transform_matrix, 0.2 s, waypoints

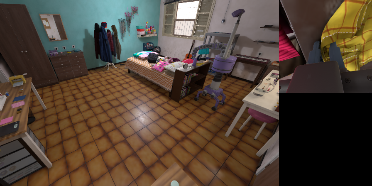R 620 -66 798, -36 -2 -93, -93 -4 36, 18. Base. Camera -913 2603 1705, 70 -47 -54, -56 -83 -1
matrix: 0.048 -0.932 -0.359 0.620 -0.999 -0.044 -0.020 -0.066 0.003 0.359 -0.933 0.798; gripper: 0.018
base: 0.000 0.000 0.000

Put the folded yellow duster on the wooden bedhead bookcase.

matrix: 0.048 -0.933 -0.356 0.622 -0.999 -0.044 -0.020 -0.066 0.003 0.356 -0.934 0.808
